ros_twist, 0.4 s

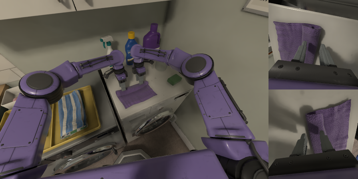R 598 -116 49, -18 -5 -98, -94 -29 19, 39. L 557 11 47, -18 -5 -98, 94 29 -19, 39. Base. Head -8 52. Camera 125 -10 565, 61 -9 -79, -14 -99 0

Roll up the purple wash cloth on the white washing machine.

right_twist: {linear: {x: 0.000, y: 0.000, z: -0.013}, angular: {x: 0.00, y: 0.00, z: 0.00}}
right_gripper: {position: 0.039}
left_twist: {linear: {x: 0.000, y: 0.000, z: -0.013}, angular: {x: 0.00, y: 0.00, z: 0.00}}
left_gripper: {position: 0.039}
cmd_vel: {linear: {x: 0.000, y: 0.000}, angular: {z: 0.000}}
head: {pan: 0.00, tilt: 0.00}
